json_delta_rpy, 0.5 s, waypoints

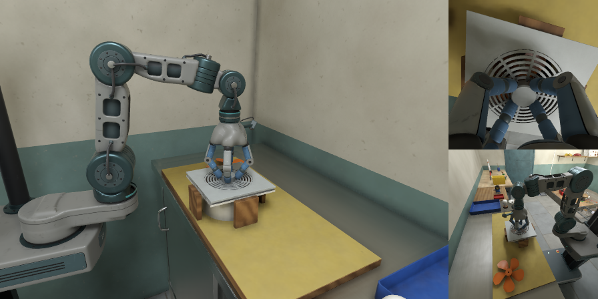R 542 -50 130, -1 -1 -100, -42 -91 2, 35, tips 0 -27 156, 28 0 157, 0 27 157, -26 0 157. Base. Camera 275 -739 473, 32 88 -34, 94 -34 1

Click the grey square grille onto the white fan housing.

{"arm": {"position": {"x": -1.0, "y": -0.1, "z": -19.1}, "grip": 0.12, "thumb": {"thumb_x": 0.0, "thumb_y": 23.7, "thumb_z": -12.8}, "index": {"index_x": -36.8, "index_y": 0.0, "index_z": -22.9}, "middle": {"middle_x": 0.0, "middle_y": -38.9, "middle_z": -25.0}, "ring": {"ring_x": 37.8, "ring_y": 0.0, "ring_z": -23.9}}, "base": {"forward": 0.1, "left": 0.0, "turn_left": 0.0}}
